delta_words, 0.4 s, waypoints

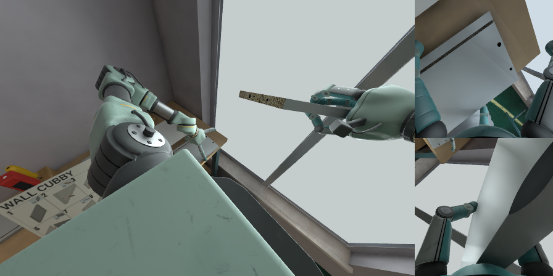R 259 218 261, -26 49 83, 33 -76 55, 7, tips 0 -19 146, 7 6 142, -2 7 143. L -31 664 457, 26 94 23, 71 -35 61, 142, tips 0 103 132, 89 -51 134, -89 -51 134. Base. Head 51 53. Camera 1490, 0 80 60, 100 0 0

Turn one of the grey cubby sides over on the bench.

R up 1 near 1 tipaway 0 open 42t500542466i461476453m535474453 L up 32i500500500m499499499 B500500500
